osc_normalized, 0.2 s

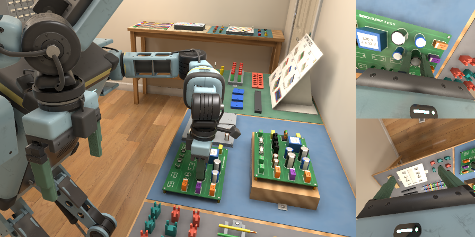R 380 -282 1119, 0 0 -100, 0 100 0, 110. L 513 67 892, 0 0 -100, 11 -99 0, 23. Base. Camera 665 -589 1423, -29 83 -47, 94 33 2

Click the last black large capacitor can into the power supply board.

[0.000, 0.000, 0.000, 0.000, 0.000, 0.000, -1.00, 0.000, 0.000, 0.000, 0.000, 0.000, 0.000, 0.75, 0.000, 0.000, 0.000]
